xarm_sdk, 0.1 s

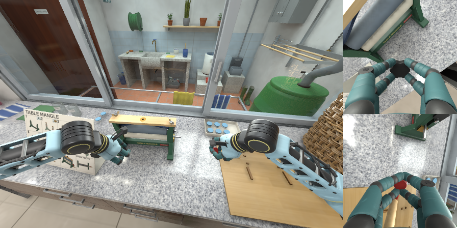R 406 -195 195, 37 19 -91, 93 -3 37, 0, tips 20 2 127, 19 10 132, -19 5 129, -19 -6 130. L 409 207 193, 38 -16 -91, -73 -65 -19, 16, tips 19 16 130, 19 -16 130, -19 -17 131, -19 18 131. Base. Camera 133 4 633, 77 -1 -64, -2 -100 0
right.set_servo_cartesian([405.8, -195.4, 194.9, 157.6, -10.9, 92.3])
right.set_gripper_position(0)
right.move_thumb(19.9, 2.2, 127.2)
right.move_index(18.6, 10.1, 132.4)
right.move_middle(-18.6, 4.8, 128.9)
right.move_ring(-18.6, -5.8, 129.6)
left.set_servo_cartesian([409.1, 207.3, 193.2, -168.0, -21.2, -52.9])
left.set_gripper_position(120)
left.move_thumb(19.2, 16.1, 130.1)
left.move_index(18.6, -15.9, 129.9)
left.move_middle(-18.6, -17.3, 130.9)
left.move_ring(-18.6, 18.4, 130.7)
base.move(0.0, 0.0, 0.0)

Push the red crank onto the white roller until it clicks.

right.set_servo_cartesian([411.0, -199.1, 192.6, 157.8, -10.9, 92.2])
right.move_thumb(18.7, 11.7, 121.9)
right.move_index(18.6, -17.6, 116.0)
right.move_middle(-18.6, -13.9, 117.1)
right.move_ring(-18.6, 15.1, 116.7)
left.set_servo_cartesian([414.0, 203.7, 192.2, -168.0, -20.9, -53.0])
left.set_gripper_position(3)
left.move_thumb(17.2, -12.6, 115.5)
left.move_index(22.6, 27.1, 94.9)
left.move_middle(-14.6, 29.7, 92.9)
left.move_ring(-14.6, -28.6, 91.7)
base.move(-0.3, 0.2, 0.0)
